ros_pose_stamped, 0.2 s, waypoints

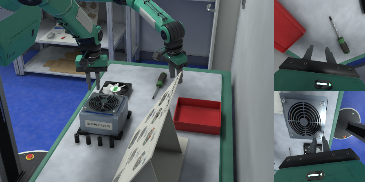R 449 -78 135, 1 1 -100, -97 -25 -1, 20. L 735 119 100, 10 10 -99, -66 75 1, 43. Base. Camera 859 -1146 795, -19 84 -52, 98 22 0
right_pose: {position: {x: 0.4487, y: -0.0777, z: 0.1350}, orientation: {x: -0.792, y: 0.610, z: 0.000, w: 0.004}}
right_gripper: {position: 0.0198}
left_pose: {position: {x: 0.7353, y: 0.1187, z: 0.0996}, orientation: {x: -0.350, y: 0.934, z: 0.027, w: 0.065}}
left_gripper: {position: 0.0430}
base: {forward: 0.0000, left: 0.0000, turn_left: 0.000}

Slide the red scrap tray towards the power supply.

right_pose: {position: {x: 0.4488, y: -0.0780, z: 0.1351}, orientation: {x: -0.792, y: 0.610, z: 0.000, w: 0.004}}
left_pose: {position: {x: 0.7653, y: 0.0898, z: 0.1043}, orientation: {x: -0.204, y: 0.974, z: 0.020, w: 0.094}}
left_gripper: {position: 0.0380}
base: {forward: 0.0000, left: 0.0001, turn_left: 0.000}
